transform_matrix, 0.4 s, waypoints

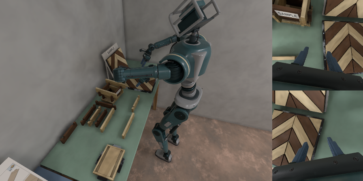R 531 -225 116, 31 33 -89, 68 -73 -4, 59. L 360 102 128, 53 3 -85, 6 -100 0, 55. Base. Camera -156 894 837, 44 -63 -64, -83 -56 -2
right matrix: 0.665 0.682 0.305 0.531 0.596 -0.730 0.334 -0.225 0.451 -0.040 -0.892 0.116; gripper: 0.059
left matrix: 0.849 0.056 0.526 0.360 0.047 -0.998 0.031 0.102 0.527 -0.001 -0.850 0.128; gripper: 0.055
base: 0.000 0.000 0.000

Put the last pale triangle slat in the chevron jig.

right matrix: 0.738 0.522 0.429 0.472 0.443 -0.853 0.275 -0.272 0.509 -0.013 -0.861 0.132
left matrix: 0.848 0.057 0.527 0.359 0.047 -0.998 0.032 0.102 0.527 -0.002 -0.850 0.128
